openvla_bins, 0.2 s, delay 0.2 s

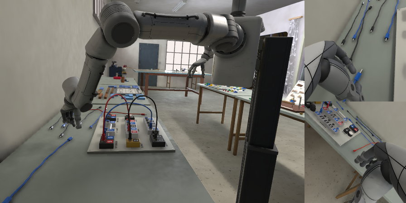R 353 -195 1559, -5 98 20, -93 3 -37, 104, tips 9 -10 133, 25 112 135, 7 113 135, -11 113 131. L -358 120 934, 7 95 31, 71 17 -68, 12, tips 16 -31 122, 18 -71 124, 7 -47 80, -11 -43 71. Base. Camera 400, 5 -98 -20

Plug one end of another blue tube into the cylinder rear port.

128 128 128 128 128 128 255 128 128 128 128 128 128 128 128 128 128 128 128 120 132 130 156 87 109 30 128 128 128 128 128 128 128 128 128 128 128 128 128 128 128
